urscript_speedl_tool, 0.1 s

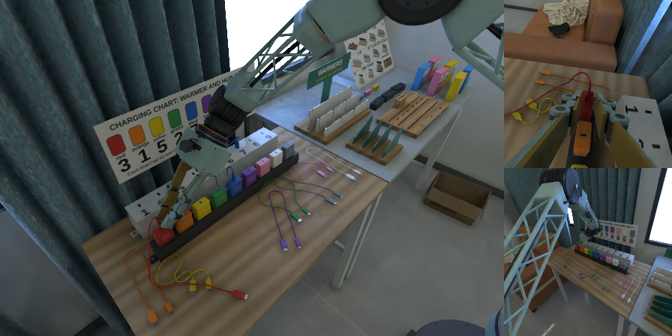R -244 614 500, -52 69 -50, -70 0 72, 25. Camera 744, -1 66 75, 100 2 0

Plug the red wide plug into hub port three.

speedl(in_tool([0.007, 0.005, -0.068, 0.00, 0.00, 0.00]), a=5)
rq_move(219)
